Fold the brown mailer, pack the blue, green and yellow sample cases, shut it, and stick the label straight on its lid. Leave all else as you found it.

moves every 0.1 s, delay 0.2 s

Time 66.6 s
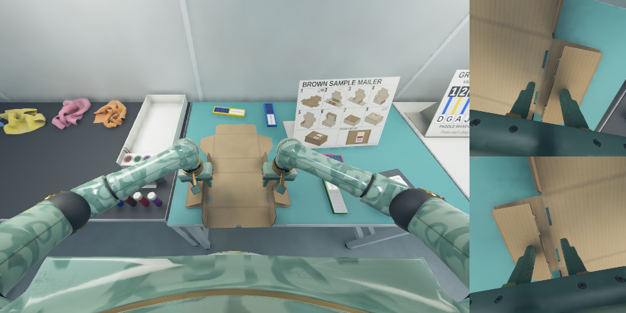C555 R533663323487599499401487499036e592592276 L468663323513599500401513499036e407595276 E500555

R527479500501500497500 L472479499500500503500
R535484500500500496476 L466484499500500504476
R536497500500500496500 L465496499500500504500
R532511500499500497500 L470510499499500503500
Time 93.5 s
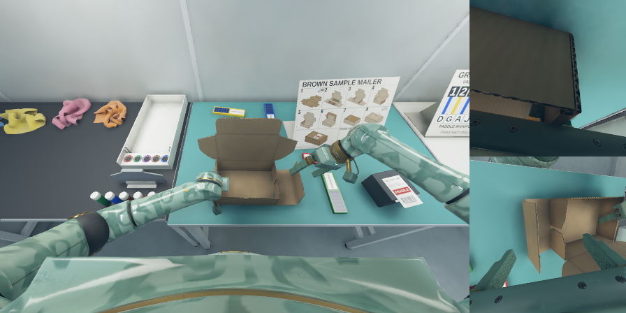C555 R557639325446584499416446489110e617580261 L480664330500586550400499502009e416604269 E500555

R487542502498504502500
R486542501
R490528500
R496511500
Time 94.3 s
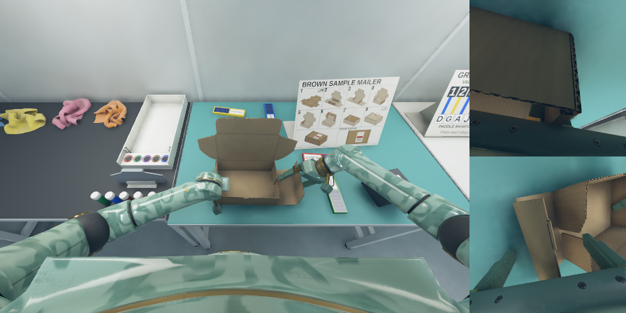C555 R551659326441581501419441502109e609589262 L480664330500586550400499502009e417604269 E500555

R467492502507503504500
R478480504506504507500
R482473504506504510500
R483474503506504510500
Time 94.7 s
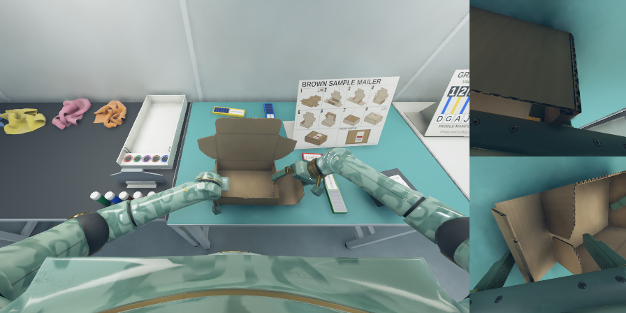C555 R542655326441580510420440502110e609590260 L480664330500586550400499502009e417604269 E500555

R480478504506504507500
R478483504506504504480
R478491504506504502500
R482499504506505500469
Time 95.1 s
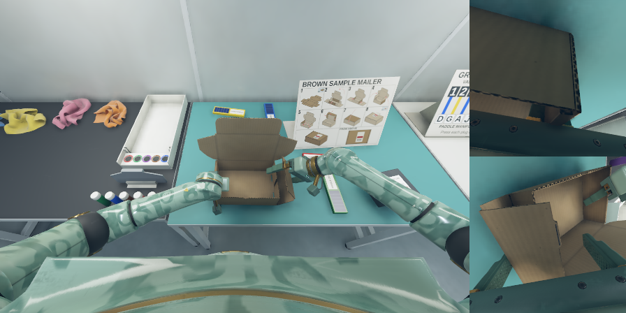C555 R535647327435574519425434501105e609591257 L480664330500586550400499502009e416604269 E500555

R493507503505504494500
R497511500504503490496
R498512500503502487500
R497511499502502485496
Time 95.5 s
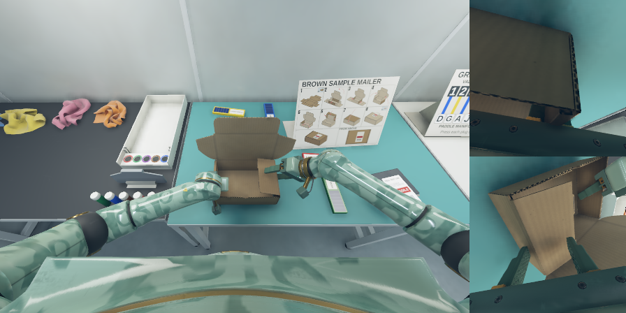C555 R532648329444577530419441501059e607593257 L480664330500586550400499502009e416604269 E500555

R498511500503503485500
R498513500505503485493
R499515500505502485500
R499516500506502485485
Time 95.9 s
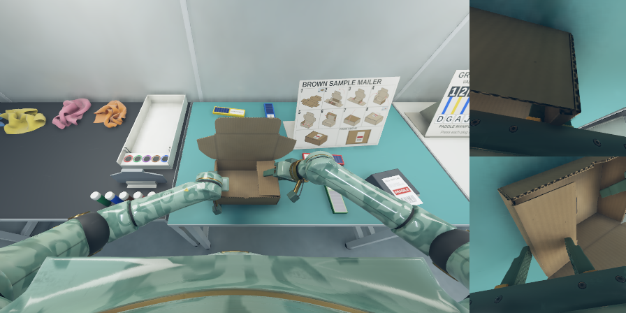C555 R532651329462586536409459502049e603597257 L480664330500586550400499502009e416604269 E500555

R503516501507502485500
R501517500507502486490
R506515499506501486486
R506513499505500485490
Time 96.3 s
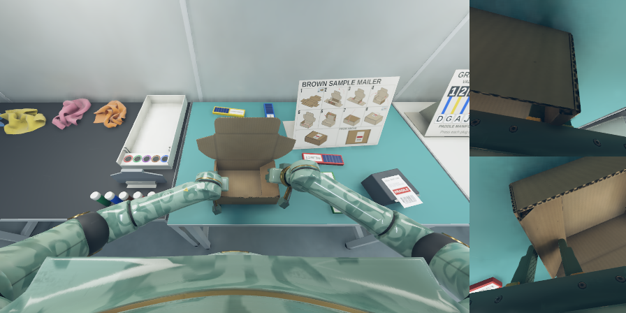C555 R534656329484588546402482502027e596602256 L480664330500586550400499502009e416604269 E500555

R508514499502500484490
R509513499500500484491
R507509500499500489500
R504508500499501495500
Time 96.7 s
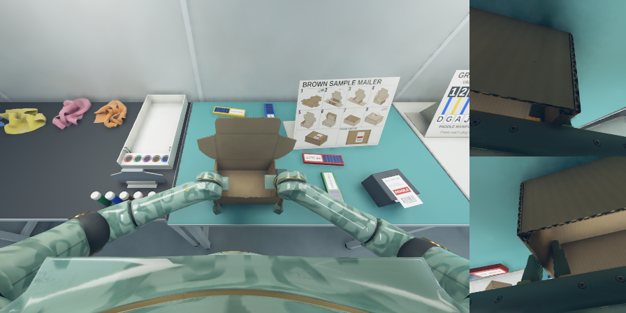C555 R537659329503585552400503501013e591605256 L480664330500586550400499502009e417604269 E500555

R503508500
R502509500
R502512500
R502514500499501497495
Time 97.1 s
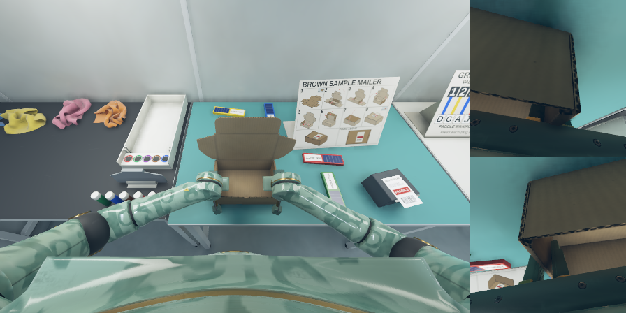C555 R537660329507585552400508501012e590605256 L480664330500586550400499502009e417604269 E500555

R502513499
R502512499499501497500
R502513499
R502515499
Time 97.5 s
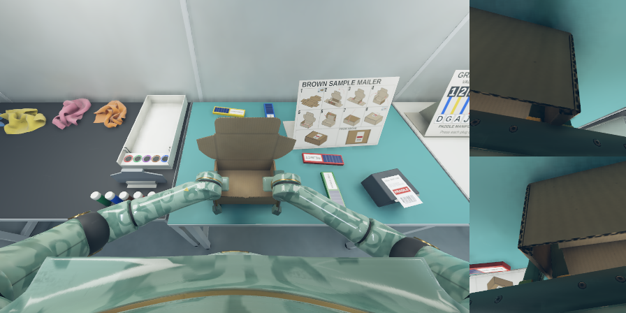C555 R537661329505585552400506500011e590605256 L480664330500586550400499502009e417604269 E500555

hold
hold
hold
hold
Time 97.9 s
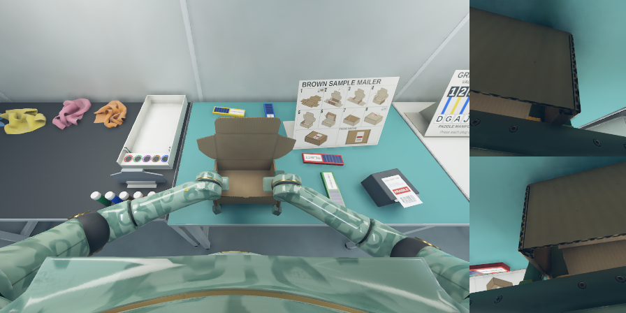C555 R537661329505585553400506500011e590605256 L480664330500586550400499502009e417604269 E500555

R502511499498501495514
R501508499498501495505
R502505502
R502504502
hold
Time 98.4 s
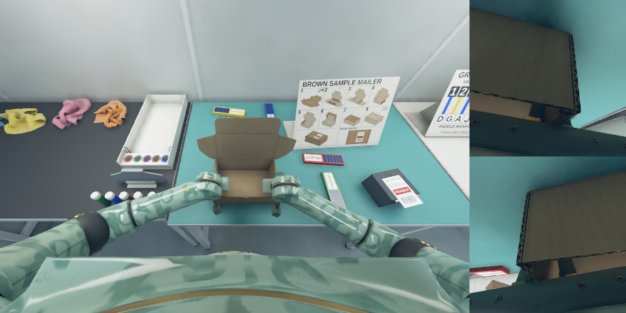C555 R537663328507585551400508501017e589606255 L480664330500586550400499502009e417604269 E500555

R502505502500501498491
hold
hold
hold
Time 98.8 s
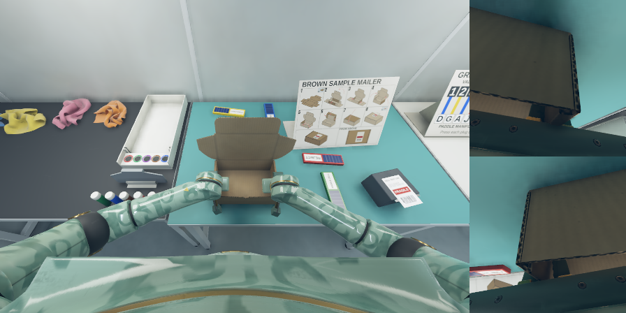C555 R537663328506586551400507501012e589605256 L480664330500586550400499502009e416604269 E500555

R501506501
R501509501500501496508
R501513501
R501515501
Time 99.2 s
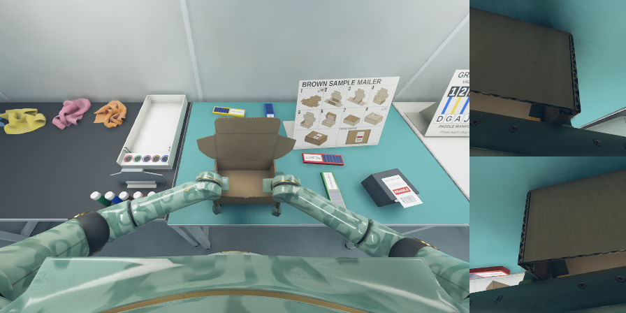C555 R537663328506586551400506500012e589605256 L480664330500586550400499502009e416604269 E500555

R501516501
R501516502
hold
hold
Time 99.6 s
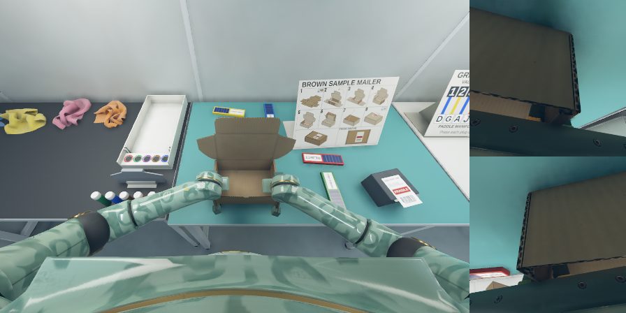C555 R537664329507586550400507501014e589606256 L480664331500586550400499502009e417604270 E500555

hold
R501515502
R501516502
hold
R501516502502501497515
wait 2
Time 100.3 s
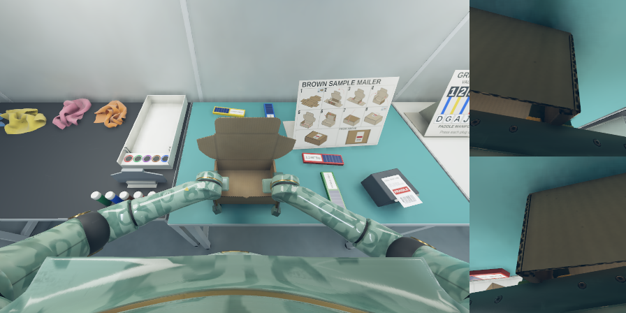C555 R537665329506586550400507500013e589606256 L480664331500586550400499502009e417604270 E500555

R500515502503502497485
hold
R500515503
hold
